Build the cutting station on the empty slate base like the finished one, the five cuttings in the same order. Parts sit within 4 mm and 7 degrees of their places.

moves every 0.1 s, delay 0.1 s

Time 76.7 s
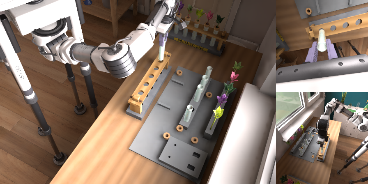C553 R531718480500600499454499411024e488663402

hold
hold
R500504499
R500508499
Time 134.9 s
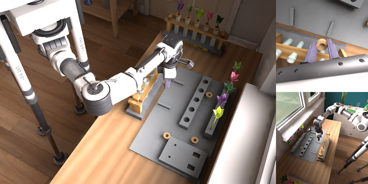C553 R534742441500600499504499400029e470682378

R488485532501517500500e512487512
R488486532501517500500e512485513
R488487532500518500500
R488489532500518501500
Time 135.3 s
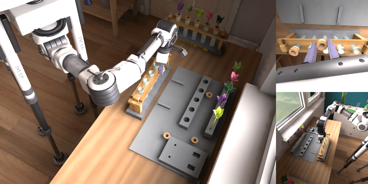C553 R529735457500600499474499403029e476676383

R489492530500516501500
R492501521501511500500
R496509511501506500500
R499509503
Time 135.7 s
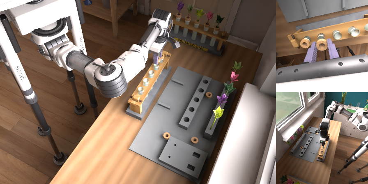C553 R525734468500600500455499411029e481673389

hold
hold
R499500500
R500501500
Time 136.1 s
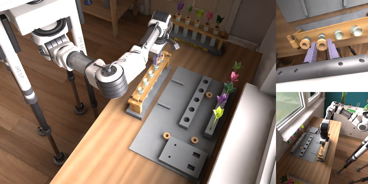C553 R525735468499600500454499411029e482674390

R500505500
R500509500e501500502
R500510500
R500510500
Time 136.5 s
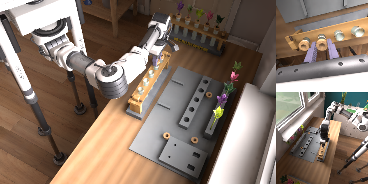C553 R525738468499600500454499411029e482674390

R500510500
R500509500
R500505500
hold
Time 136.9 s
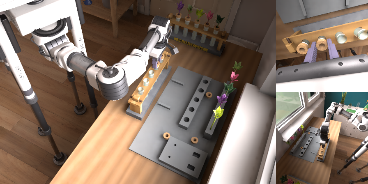C553 R524741468499600500454500411029e482676390

hold
R500502500499501500513
hold
R500502500500500500500
hold
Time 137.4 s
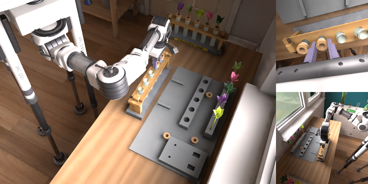C553 R524741469500600499454499411029e483676390

hold
hold
R500493500
R500483499
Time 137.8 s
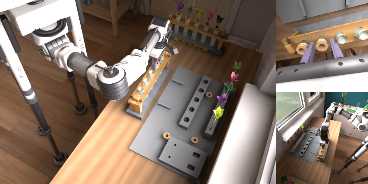C553 R524742468499600499454499411042e483676390

R502479488500501500506
R505482469500503500500
R506493455500505500500e472497476
R507507449500506500500e470502475
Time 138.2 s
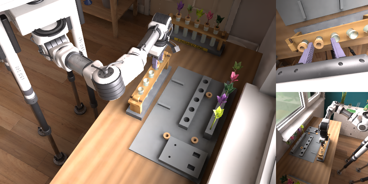C553 R525734462500600499452499412048e478674386

R507517448500505500500
R507522449500505500500
R507523449500505500500
R507523450500505500500e476512484
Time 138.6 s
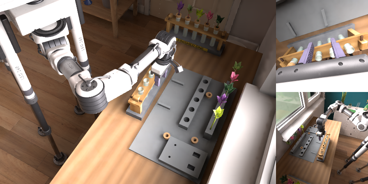C553 R528739443499600500446500416048e465677376

R507523450499505499500e478510487
R507523449499506499500e480511489
R506522450500506500500e481512490
R506521452500505500500e484511492
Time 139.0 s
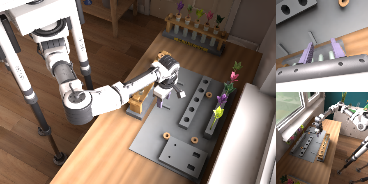C553 R531750418500600500439500421048e455683370

R506521455500504500500
R507520458500504499500
R505519465500504499500
R503516475499503500500
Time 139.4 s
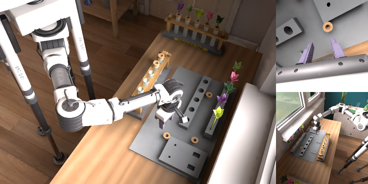C553 R533760398500600501433500426048e449689367

R502512487
R501505495
hold
hold
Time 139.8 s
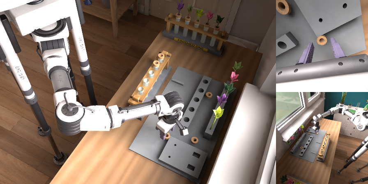C553 R534765391500600500431500427048e449692366

hold
R501507500500500500496e500501500
R501515500e503504501
R500517500
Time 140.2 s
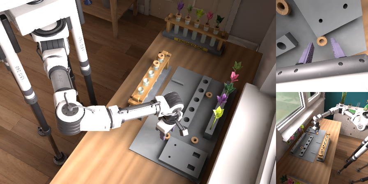C553 R534767391500600500431500427048e449692366

R500514500501500501496
R500507500
R500503501500500500500
hold
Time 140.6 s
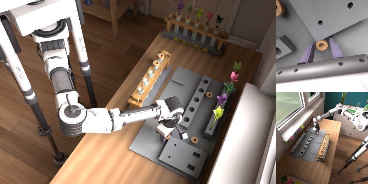C553 R534771391499600501431500427042e450695367

R500500500500500500496
hold
R500500500500500500496
hold
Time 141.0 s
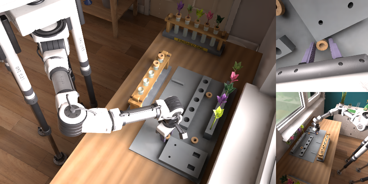C553 R534772391499600501431500427038e450695367

R499500500500500500496
hold
R500500500500500500496
hold
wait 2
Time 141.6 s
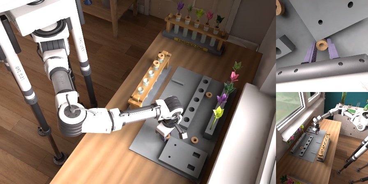C553 R534772391499600501431500427029e449695367

R500495500
R500486500500500500506
R500481500
R500480500
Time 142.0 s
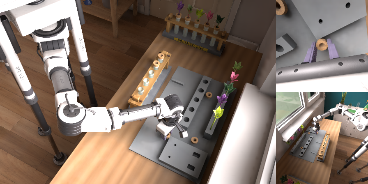C553 R534768391499600500431500427029e449694366

R500485500
hold
R500499500
hold
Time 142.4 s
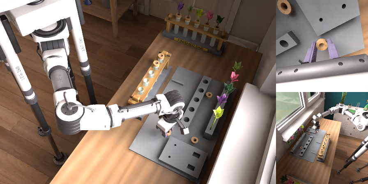C553 R534763391499600501431500427029e449691366

hold
R496492502e496491499
R492482505
R487472512500499500500
R484466519500498500500
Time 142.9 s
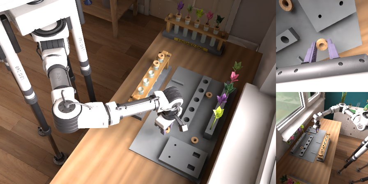C553 R532758392500600500431500427029e447688366

R483464527500497500500e494478501
R484467533500497501500e497478502
R486473539500496501500e504483504
R488479544500494500500e509488505
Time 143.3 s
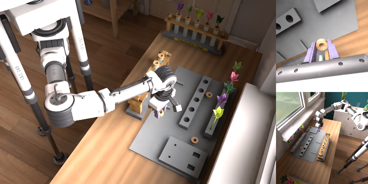C553 R526744403500600500434500425029e444679366

R491485547500494500500e515490507
R493490548501494501500e520492509
R494492549501494501500e524493511
R495493548500494500500e526495512
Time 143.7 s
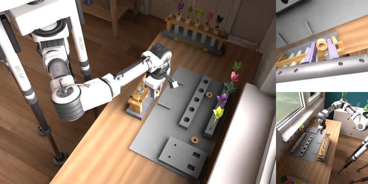C553 R521737426499600500442499419029e450675369

R495495547500494500500e527494514
R495496545500494500500e527494516
R495496543500494500500e526495516
R496497539501495500500e524496516
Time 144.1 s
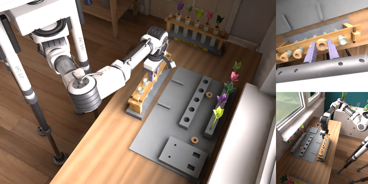C553 R519734446499600499450499414029e462672375

R497501528501496500500
R498505516
R499505506500499500500
hold
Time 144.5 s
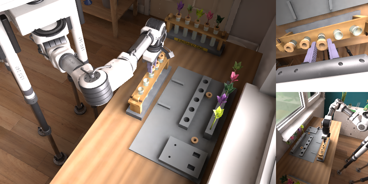C553 R518735456499600500454499411029e470671381

R500500500
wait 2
R500504500
R500509500
R500511500
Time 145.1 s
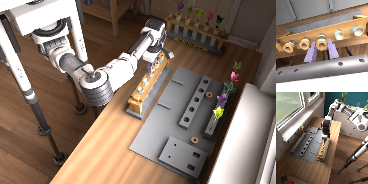C553 R518736456499600500454499411029e471671381

R501511500
R501510500
R500508500
R500505500
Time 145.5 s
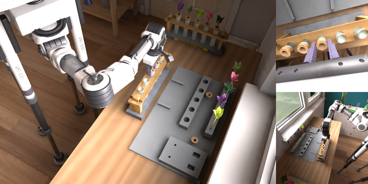C553 R518741456499600500454499411029e471674381

hold
hold
R500502500501500500513
hold
hold
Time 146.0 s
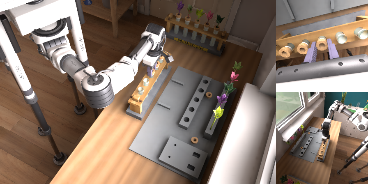C553 R519741457500600500454500411029e471675380

hold
hold
hold
R500494500
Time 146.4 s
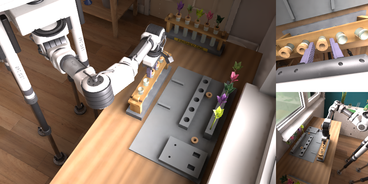C553 R519742457499600500454500411042e471675380

R500485500
R512480500499500499506
R531482500498500497500e512489513
R546490501498501496500e519492518
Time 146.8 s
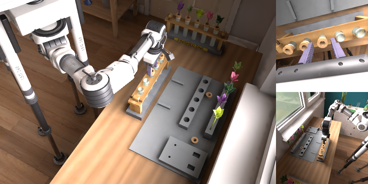C553 R520737457500600500454500411048e472673381

R552499501498501496500e523499520
R553506501498500495500e523504520
R553510500498500495500
R552513499498500495500
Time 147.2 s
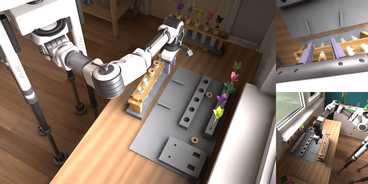C553 R542735457506600497454500411048e481672389

R551517497498501495500
R548520495498501496500
R545524492499500497500e518516519
R543527490499500497500e516517518
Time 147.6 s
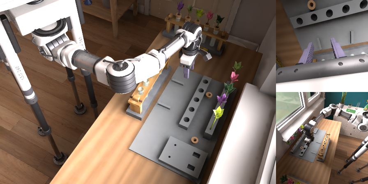C553 R563742455511599494453500412048e490678398

R540529489499500497500e514519517
R537531488e513519518
R534532486
R527529488
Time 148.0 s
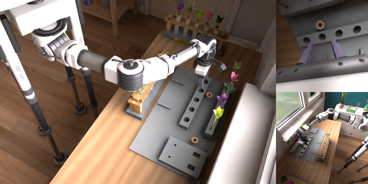C553 R581754450514599493453500412048e497686406

R517525492
R509516496
R503507498
R500502499500500499500
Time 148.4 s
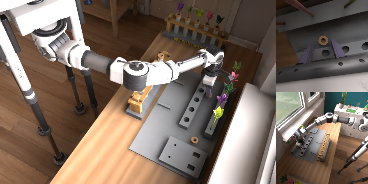C553 R589764446514599493453500412048e501693412

hold
hold
R499507499499500500496
R499514498
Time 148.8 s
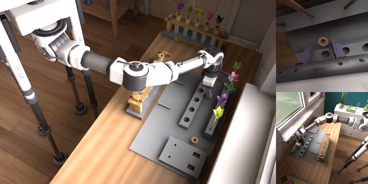C553 R589765446515599493453500412048e500693411

R499517498
R500514499
R500508499500501501500
R500503500
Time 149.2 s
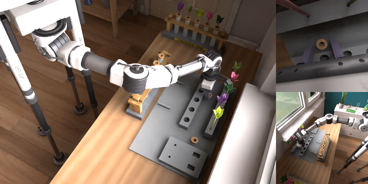C553 R589770445515599492453500412044e500697411

R500500500500500500500
R500500500500500500496
hold
R500500500500500500496
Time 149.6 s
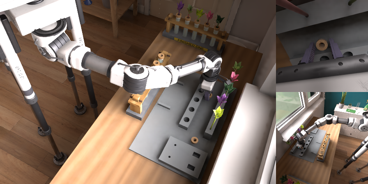C553 R589772445514599492452499412040e501697412

hold
R500500500500500500496
hold
R500500500500500500496
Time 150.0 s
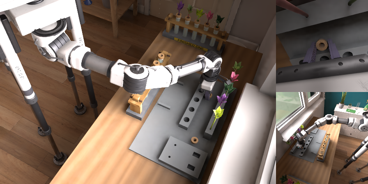C553 R589772445514599492452499412032e501697412

hold
R500500500500500500496
hold
R500498500
R500491500
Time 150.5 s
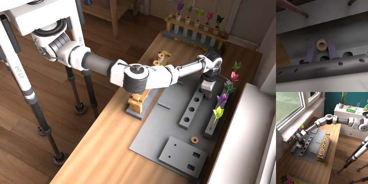C553 R589772445514599492452499412029e501697412

R500483500e499488498
R500480500e498485498
R500482500
R500489500
